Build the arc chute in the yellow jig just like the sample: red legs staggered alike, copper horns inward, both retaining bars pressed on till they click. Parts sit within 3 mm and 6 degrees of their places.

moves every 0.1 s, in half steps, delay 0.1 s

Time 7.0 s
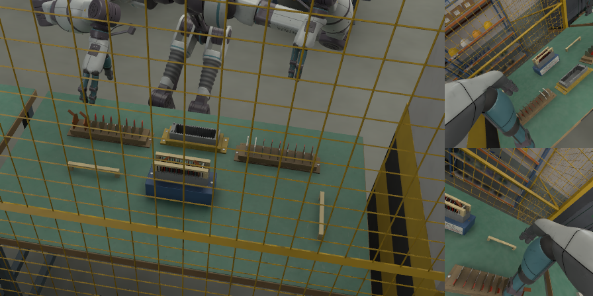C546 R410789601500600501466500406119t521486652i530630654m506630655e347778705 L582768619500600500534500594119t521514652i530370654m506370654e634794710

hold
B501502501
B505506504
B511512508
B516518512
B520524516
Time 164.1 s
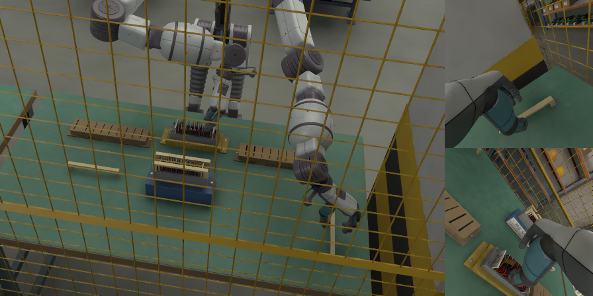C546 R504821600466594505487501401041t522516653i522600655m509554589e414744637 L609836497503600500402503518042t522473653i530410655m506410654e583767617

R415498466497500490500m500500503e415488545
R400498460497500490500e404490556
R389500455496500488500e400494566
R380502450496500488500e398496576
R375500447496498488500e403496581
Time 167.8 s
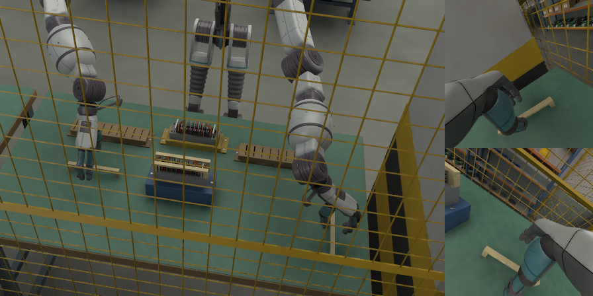C546 R405836558499600496488496401115t522491653i530624655m506628654e360747685 L609836497504600499402504518039t522472653i530412655m506412654e584768617

R497500507t500512500i500493499m500489500 L499520502t500496500i500504500m500504500
Rt500511500i500493499m500489500 L497522501500502500500m500501500
Rt500511500i500492500m500489500 L500524500t499500500m500501500
Rt500511500i500490500m500489500 L500520500
Rt500511500i500489500m500489500 L500512500t500497499i500503499m500502499
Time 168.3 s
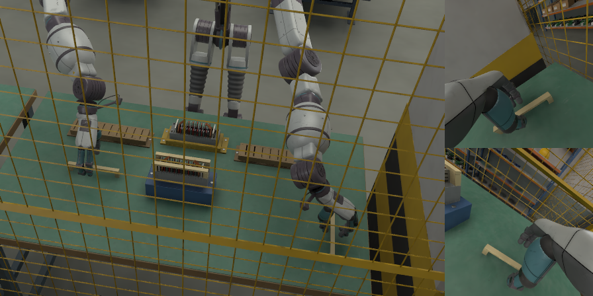C546 R405836559499600496488496401081t522510653i530611655m506612654e359747686 L609842497504600500402504519031t521468653i530417655m506416654e582769617

Rt500511500i500489500m500489500 Lt500499500i500501500m500501500
Rt500509500i500489500m500489500 L500502500t500498500i500501500
Rt500508500i500489500m500489500 Lt500496499i500502499m500501500
Rt500508500i500489500m500489500 Lt500500501i500499500m500499500
Rt500508500i500489500m500489500 Lt500501500
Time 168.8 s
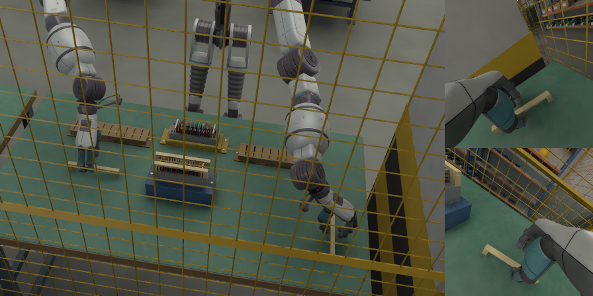C546 R405836559499600496488496401050t522524653i529594655m506594655e359747686 L608843497504600499402504519026t522465652i530419654m506418654e580769617

Rt500508500i500495500m500495500
Rt500502500i500495500m500495500 Lt500501500
Rt500502500i500497500m500496500
Rm500498500
R500502500t500505499i500496499m500498499
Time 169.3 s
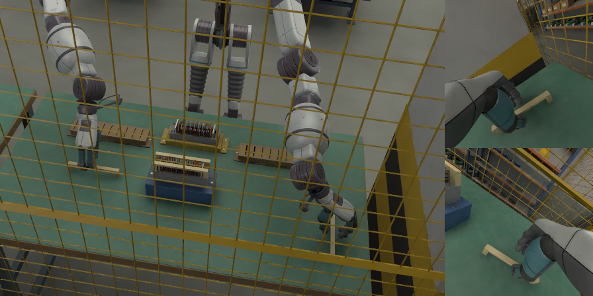C546 R405836559499600496488496401033t522531653i529584655m506584655e359747686 L608843497504600499402504519030t521467653i530417654m506416654e580769617

R500506500t500501500i500499500m500499500
R500510500t500502500i500498500
R500516500t500499500i500501500
R500522500
R500524500t500499500
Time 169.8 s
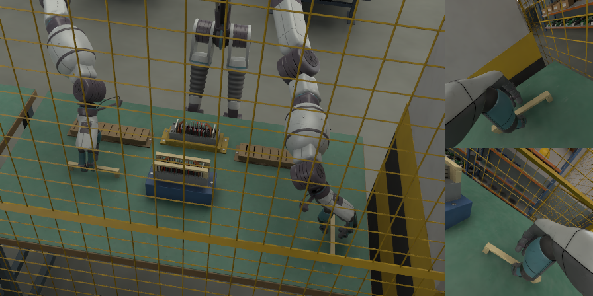C546 R405839559500600496488496401029t522533653i529582654m506583655e359748686 L608843497504600499402504519030t521467653i530417654m506416654e580769617

R500524500
R500518500
R500512500
R500506500
hold
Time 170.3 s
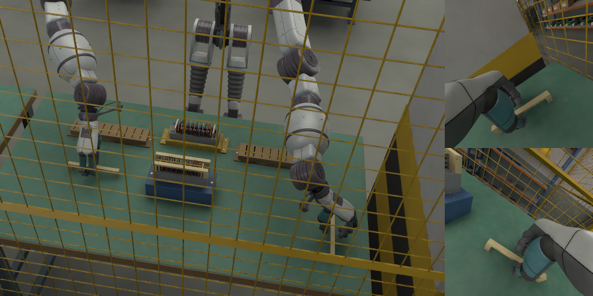C546 R405844559499600496488496401030t522533653i529583654m506583655e360750685 L608843497504600499402504519030t521467653i530417654m506416654e580769617

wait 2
Lt500497500i500503500m500503500
Lt500495500i500504500m500504500
Li500504500m500504500
Lt500496500i500504500m500504500
Lt500496500i500504500m500504500
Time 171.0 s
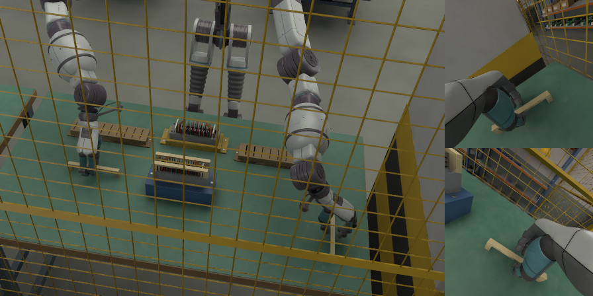C546 R405844559499600496488496401030t522533653i529583654m506583655e360751685 L608843497504600499402504519021t521463653i530421654m506420654e580769617

Lt500496500i500504500m500504500
Lt500496500i500504500m500504500
Lt500496500i500504500m500504500
Lt500499500i500505500m500504500
Lt500501500i500499500m500505500
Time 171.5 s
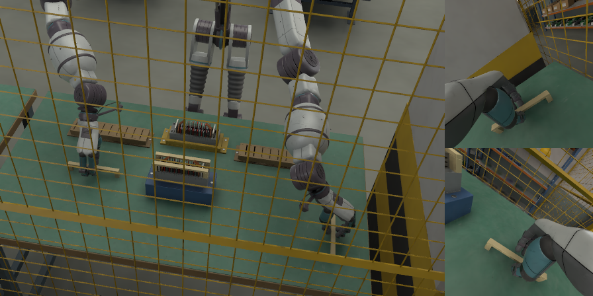C546 R405844559499600496488496401030t522533653i529583654m506583655e360751685 L608843497504600499402504519011t522458653i530426655m506426654e580769617

Li500499500m500505500
Lt500497499i500502499m500499500
Lt501481495i500512497m500503498
Lt503467487i499522492m501508495
Lt505459481i499527488m501513493
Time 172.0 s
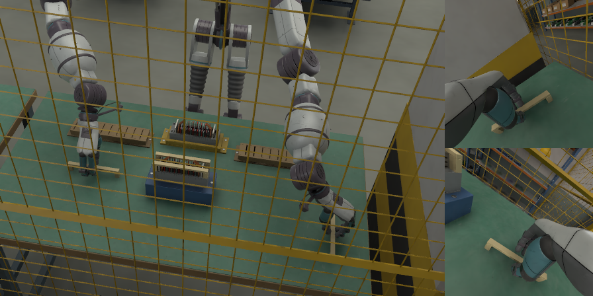C546 R405844559499600496488496401030t522533653i529583654m506583655e360751685 L608843497504600499402504519009t521457653i530428655m505428654e580769617

hold
Li500527487m501514493
hold
hold
hold
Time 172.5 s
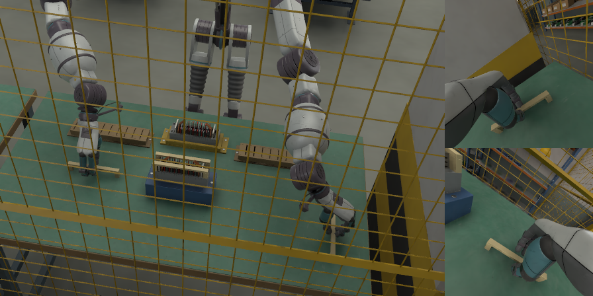C546 R405844559499600496488496401030t522533653i529583654m506583655e360751685 L608843497504600499402504519007t521456653i527428654m506428654e580769617

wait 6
Rt500503500i500498500m500496500
Rt500504500i500496500m500495500
Rt500504500m500495500
Rt500504500i500496500m500495500
Ri500496500m500495500
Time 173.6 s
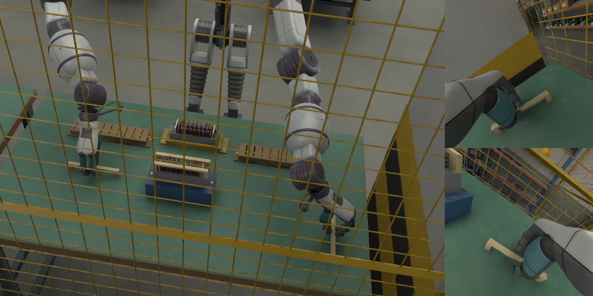C546 R405844559499600496488496401023t522536653i529580654m506578655e360751685 L608843497504600499402504519007t521456653i527428654m506429654e580769617

Rt500503500m500495500
Rt500503500i500496500m500495500
Rt499504500i500496500m500495500
Ri500496500m500495500
Rt500499500i500496500m500500499
